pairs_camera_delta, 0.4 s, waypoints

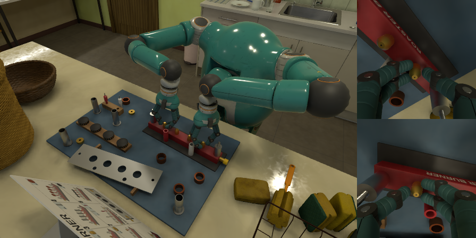R -54 16 894, -13 76 63, 93 31 -18, 15, tips 0 -18 145, 12 15 146, -12 14 145. L 93 87 824, -3 81 59, 98 -10 19, 14, tips 0 17 145, 12 -13 145, -12 -15 147. Base. Camera 683, 2 -74 -67

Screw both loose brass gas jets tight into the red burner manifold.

R: position x=+0 y=-4 z=-4 rotation rx=+0.7 ry=-5.1 rz=-3.9 grip=+4 thumb thumb_x=+0 thumb_y=-1 thumb_z=+0 index index_x=+0 index_y=+3 index_z=+1 middle middle_x=+0 middle_y=+4 middle_z=+1 | L: position x=+0 y=-4 z=-4 rotation rx=+0.1 ry=-5.4 rz=-3.8 grip=+5 thumb thumb_x=+0 thumb_y=+2 thumb_z=+0 index index_x=+0 index_y=-4 index_z=+1 middle middle_x=+0 middle_y=-2 middle_z=+0 | base forward=+0 left=+0 turn_left=+0.0
